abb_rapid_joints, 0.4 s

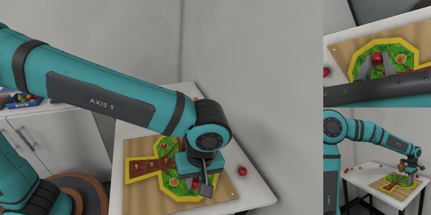R joints 42 3 110 0 67 -102, 505 -403 36, -1 0 -100, -87 49 1, 26. Base. Camera 299 -536 483, 48 64 -60, 78 -62 -4
MoveAbsJ [42.2,2.8,109.9,-0.2,67.4,-102.5], vmax, fine, tool0;
g_MoveTo 26.1;
Set_base [0.0,0.0,0.0];

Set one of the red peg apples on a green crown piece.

MoveAbsJ [42.3,2.8,110.1,-0.1,66.8,-102.6], vmax, fine, tool0;
g_MoveTo 41.1;
Set_base [0.1,0.1,0.0];
